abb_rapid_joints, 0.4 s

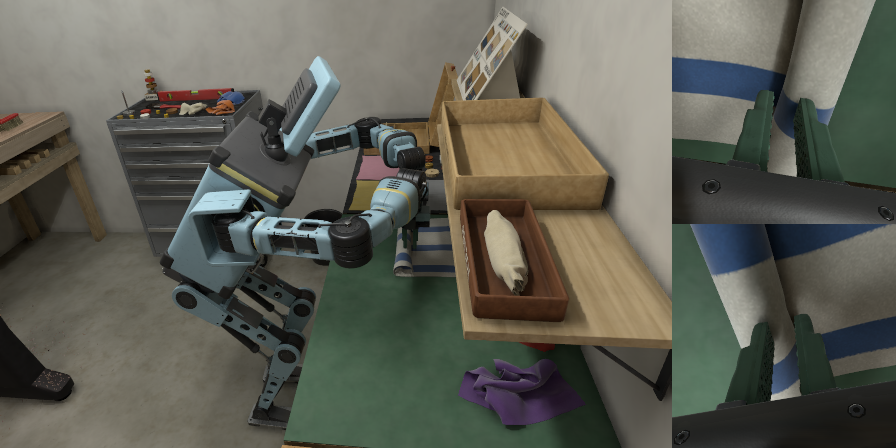R joints 129 20 -88 89 94 -94 -20, 547 -65 55, -1 0 -100, 100 -2 -1, 17. L joints 132 24 -91 91 95 -92 -26, 550 94 55, 0 1 -100, -100 4 0, 17. Torso joints 266. Base. Camera 541 -1221 833, -16 84 -52, 99 13 -8
T_ROB_R: MoveAbsJ [129.2,20.3,-87.9,88.8,93.7,-93.5,-20.0], vmax, fine, tool0;
T_ROB_R: g_MoveTo 17.2;
T_ROB_L: MoveAbsJ [131.6,24.2,-91.2,90.9,95.1,-91.9,-25.7], vmax, fine, tool0;
T_ROB_L: g_MoveTo 17.1;
Set_torso [265.8];
Set_base [0.0,0.0,0.0];

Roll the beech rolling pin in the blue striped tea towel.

T_ROB_R: MoveAbsJ [128.7,18.8,-88.0,83.8,92.8,-93.5,-23.5], vmax, fine, tool0;
T_ROB_L: MoveAbsJ [130.9,22.4,-91.2,85.9,94.3,-91.7,-28.9], vmax, fine, tool0;
T_ROB_L: g_MoveTo 17.2;
Set_base [0.0,-0.2,0.0];
